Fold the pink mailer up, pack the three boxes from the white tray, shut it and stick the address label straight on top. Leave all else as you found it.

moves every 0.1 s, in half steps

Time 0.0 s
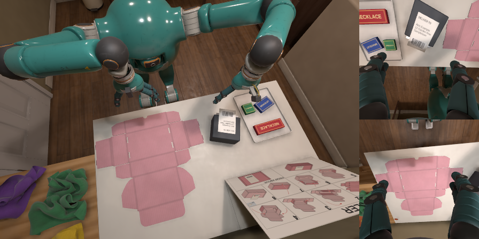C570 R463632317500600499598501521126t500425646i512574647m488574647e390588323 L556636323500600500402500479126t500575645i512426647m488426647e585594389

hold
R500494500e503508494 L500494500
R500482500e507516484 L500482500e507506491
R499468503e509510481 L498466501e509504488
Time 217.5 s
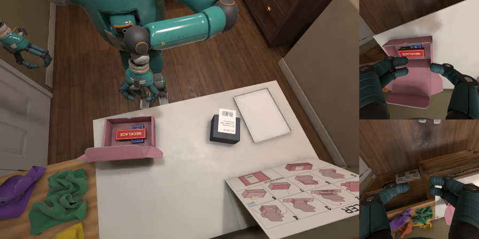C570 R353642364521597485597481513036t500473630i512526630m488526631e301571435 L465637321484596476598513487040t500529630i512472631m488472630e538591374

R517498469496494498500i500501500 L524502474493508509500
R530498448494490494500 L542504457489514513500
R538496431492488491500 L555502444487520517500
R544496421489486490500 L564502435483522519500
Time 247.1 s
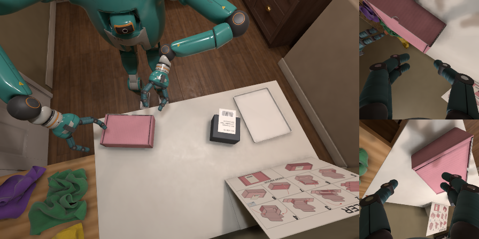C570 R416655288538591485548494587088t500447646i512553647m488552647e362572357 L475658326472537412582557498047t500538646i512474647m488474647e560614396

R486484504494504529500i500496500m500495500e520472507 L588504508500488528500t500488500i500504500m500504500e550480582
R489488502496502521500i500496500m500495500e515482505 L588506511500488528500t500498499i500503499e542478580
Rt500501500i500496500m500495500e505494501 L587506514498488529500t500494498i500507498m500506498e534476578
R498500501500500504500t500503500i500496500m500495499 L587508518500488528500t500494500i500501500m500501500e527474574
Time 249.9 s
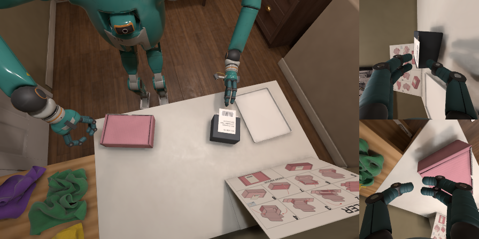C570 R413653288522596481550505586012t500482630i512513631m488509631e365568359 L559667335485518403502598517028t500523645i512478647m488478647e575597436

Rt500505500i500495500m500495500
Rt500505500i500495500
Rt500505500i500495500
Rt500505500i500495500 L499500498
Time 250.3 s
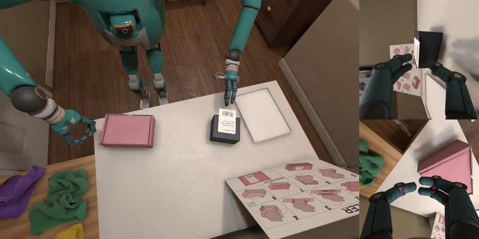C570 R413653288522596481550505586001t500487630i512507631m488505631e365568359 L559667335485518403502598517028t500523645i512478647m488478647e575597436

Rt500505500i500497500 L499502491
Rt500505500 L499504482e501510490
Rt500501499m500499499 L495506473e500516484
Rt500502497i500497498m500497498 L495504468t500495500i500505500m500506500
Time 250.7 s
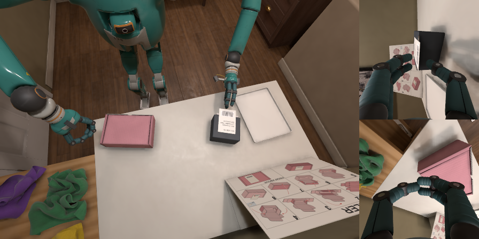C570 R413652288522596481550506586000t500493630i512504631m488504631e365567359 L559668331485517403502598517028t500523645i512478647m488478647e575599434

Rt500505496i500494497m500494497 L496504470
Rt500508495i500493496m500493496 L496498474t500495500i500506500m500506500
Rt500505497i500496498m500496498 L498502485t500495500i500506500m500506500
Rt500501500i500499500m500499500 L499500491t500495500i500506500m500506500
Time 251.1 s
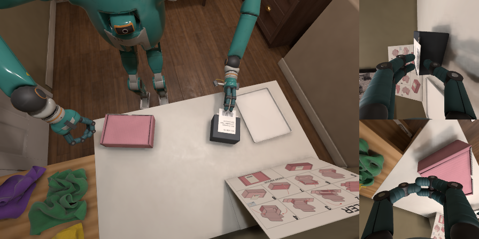C570 R413652288522596481550505586000t500495628i512501629m488501629e365568359 L558669326485518403502598517015t500517645i512484647m488485647e575602432

Rt500499501i500501501m500501501 Lt500495500i500506499m500506499
Lt500495500i500506499m500506499
Lt500495500i500505500m500506500
Lt500495500i500504500
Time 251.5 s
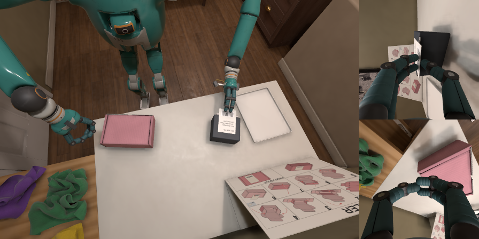C570 R413652288522596481550505586000t500493629i512503630m488503630e365568359 L558668326485518403502598517002t500511645i512491646m488492647e575603432

Lt500495500i500504500m500504500
Lt500499500i500501500m500501500
Lt500497498i500503499m500504498
Lt500495497i500504498m500505497
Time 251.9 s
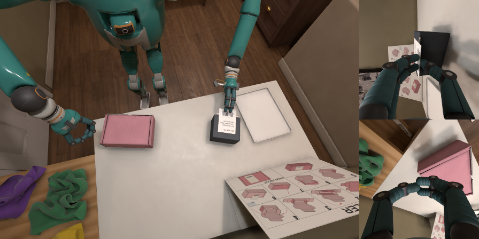C570 R413653288522596481550505586000t500493629i512503630m488503630e365568359 L558668326485518403502598517000t500509646i512493647m488493647e575603432

hold
Lt500494498i500504498m500505498
hold
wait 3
L501502502
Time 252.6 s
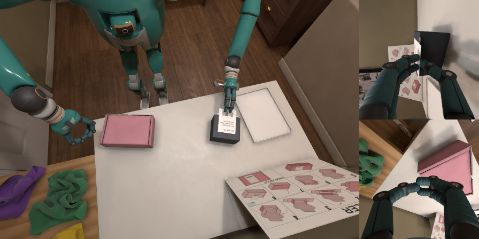C570 R413653288522596481550505586000t500493629i512503630m488503630e365568359 L558668326485518403502598517000t500508645i512493646m488493647e575603432

hold
hold
L500498504
L500494507
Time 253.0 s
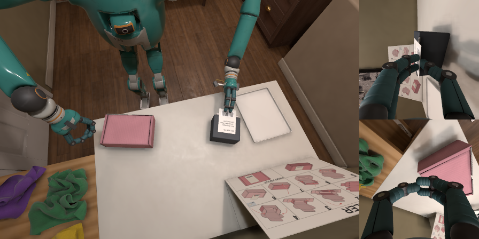C570 R413653288522596481550505586000t500493629i512503630m488503630e365568359 L558668326485517403502598517000t500508645i512493646m488493647e575602432

L502488511
L501480518
L503468521
L501458518
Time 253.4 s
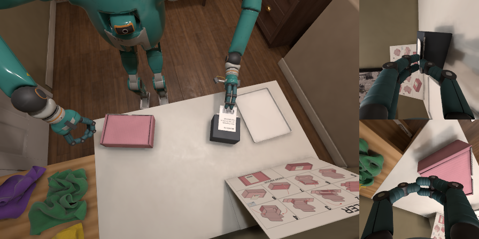C570 R413652288522596481550505586000t500493629i512503630m488503630e365568359 L559664329485518403502598517000t500508646i512494646m488494646e575597434

L502452515
L499448514
L483452510
L461460504
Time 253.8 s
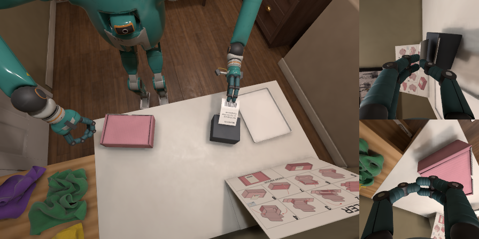C570 R413652288522596481550505586000t500493629i512503630m488503630e365568359 L557653332485518403502598518000t500508646i512494646m488494646e573586437

L433472493499498498500
L410484485500496500500
L397492482498496501500
L393494479
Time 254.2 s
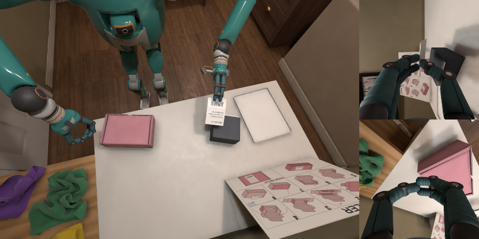C570 R413653288522596481550505586000t500493629i512503630m488503630e365568359 L539649329488517402502599517000t500508646i512494646m488494646e574589435

L392498478500498500500
L391498476502496499500e499572443
L393500472e489578430
L394500469500496500500e480580419
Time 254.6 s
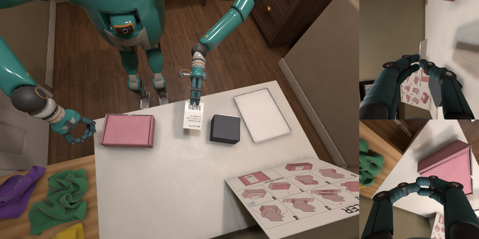C570 R413652288522596481550505586000t500493629i512503630m488503630e365568359 L515648324490517402502598517000t500508646i512494646m488494646e573605423

L393502472500496500500
L392504478500496500500
L393504484
L392504489500496500500e431574413
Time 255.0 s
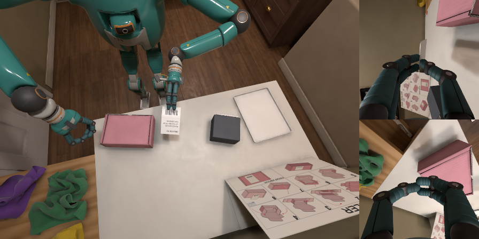C570 R413653288522596481550505586000t500493629i512503630m488503630e365568359 L491649319493517402501599517000t500508646i512494646m488494646e564624404

L392504489e419566413
L388506487500498500500e409564419
L390508486500496500500e400558429
L391506485500496500500e394548437
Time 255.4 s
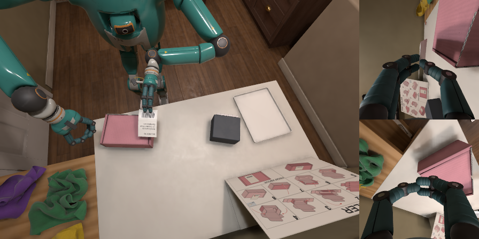C570 R413652288522596481550505586000t500493629i512503630m488503630e365568359 L467650316496517402501599517000t500508646i512494646m488494646e544638387

L396508485e394538446
L403510485500498500500e403528457
L428506489500498500500e424516470
L454502492
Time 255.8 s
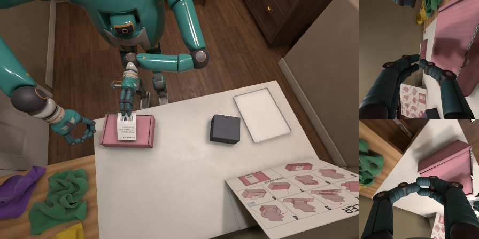C570 R413652288522596481550505586000t500493629i512503630m488503630e365567359 L447652313498517401501599517000t500508646i512494646m488494646e523644377

L477504497
hold
Lt500494497i500503499m500503499
hold
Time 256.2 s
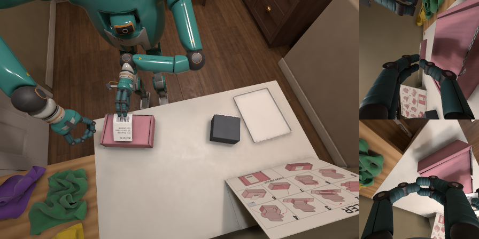C570 R413652288522596481550505586000t500493629i512503630m488503630e365568359 L444652313498517402501599517000t500508645i512494646m488494646e520645376

R503502501
R515504503500502500500e501508497 L500504500503500501500
R531508505500504500500e509510495 L500510500504500500500
R553516508500508500500e532512491 L501518502507500500500
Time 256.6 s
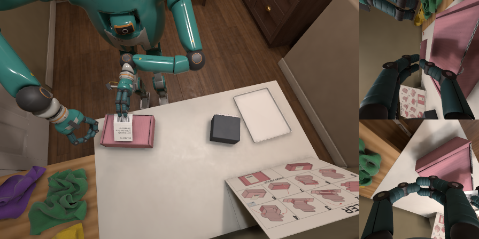C570 R417654289522596481551505586000t500493629i512503630m488503630e366569358 L444653313498519402501598519000t500508645i512494646m488494647e520646376

R573520510500510500500 L501522502510502501500
R577522508500510500500 L500526504514502501500
R568534509500508500500 L501534506520500498500
R558532503 L500526507521500500500
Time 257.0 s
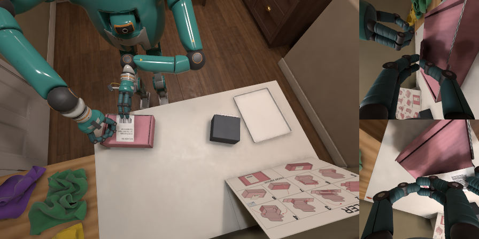C570 R432659291520596479557505582000t500493629i512503630m488503630e378572356 L444659314497529404501596529000t500508645i512494646m488494647e520646377

R545538501500502500500 L500524507521500500500
R531538501 L500518504516500500500
R521534500 L501512502509500499500
R509530499
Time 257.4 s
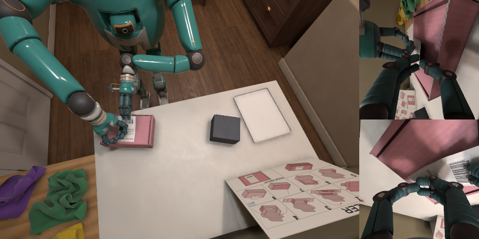C570 R440667291520596479558505581000t500493629i512503630m488503630e385578355 L444664315497540408501592540000t500508645i512494646m488494647e520647378

R502524499
R498520501
R498522501 L500502500
Ri500501502
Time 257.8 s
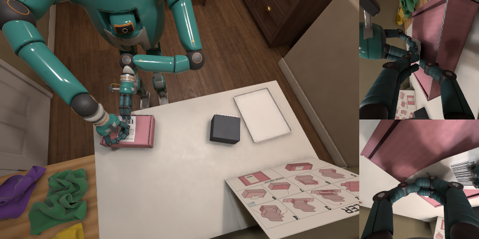C570 R441669291521596479558505581000t500493628i512501627m488503630e386580354 L444664315497540409501592540000t500508645i512494646m488494647e520647378

hold
hold
R496518500 Lt500495498i500502500
L500498500t500498499i500501500m500501500
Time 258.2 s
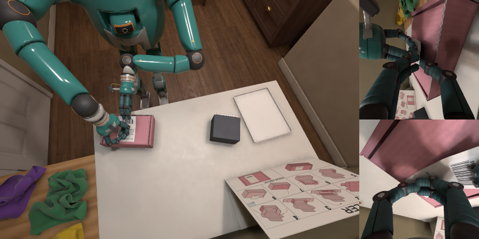C570 R441669291521596479558505581000t500493628i512501627m488503630e386580354 L444664315497540409501592540000t500508645i512494647m488494647e520647378

Lt500501500i500499500m500499500
Lt500502500i500498500m500498500
L499498498t500503500i500496500m500496500
Lt500504500i500495500m500495500
